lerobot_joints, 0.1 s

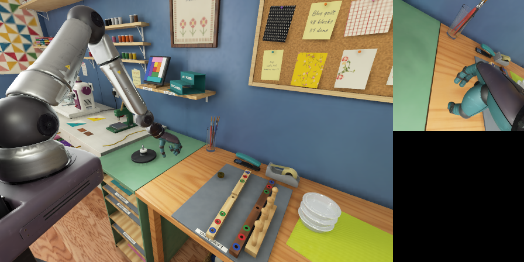R joints -9 52 -22 114 33 -13 10, 512 -133 871, -1 1 -100, 71 -71 -1, 42, tips 15 17 124, 23 75 126, 6 74 125, -10 40 66, -22 39 59. Torso joints 769. Base. Camera -187 -437 1328, 89 22 -40, 25 -97 2
{"j1.pos": -9.2, "j2.pos": 51.9, "j3.pos": -22.4, "j4.pos": 114.0, "j5.pos": 32.9, "j6.pos": -13.1, "j7.pos": 10.4, "grip.pos": 44, "thumb_x.pos": 15.0, "thumb_y.pos": 17.3, "thumb_z.pos": 124.4, "index_x.pos": 23.4, "index_y.pos": 74.8, "index_z.pos": 125.6, "middle_x.pos": 6.0, "middle_y.pos": 74.4, "middle_z.pos": 125.2, "ring_x.pos": -10.2, "ring_y.pos": 40.0, "ring_z.pos": 66.0, "little_x.pos": -21.5, "little_y.pos": 38.7, "little_z.pos": 59.3, "t1.pos": 768.5, "forward.pos": 0.0, "left.pos": 0.0, "turn_left.pos": 0.0}

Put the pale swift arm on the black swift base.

{"j1.pos": -6.2, "j2.pos": 54.3, "j3.pos": -28.6, "j4.pos": 113.6, "j5.pos": 39.0, "j6.pos": -9.8, "j7.pos": 13.5, "grip.pos": 39, "thumb_x.pos": 15.0, "thumb_y.pos": 22.3, "thumb_z.pos": 124.4, "index_x.pos": 23.4, "index_y.pos": 71.8, "index_z.pos": 125.6, "middle_x.pos": 6.0, "middle_y.pos": 72.4, "middle_z.pos": 125.2, "ring_x.pos": -10.2, "ring_y.pos": 40.0, "ring_z.pos": 65.0, "little_x.pos": -20.7, "little_y.pos": 38.7, "little_z.pos": 59.5, "t1.pos": 768.5, "forward.pos": 0.0, "left.pos": 0.0, "turn_left.pos": 0.0}
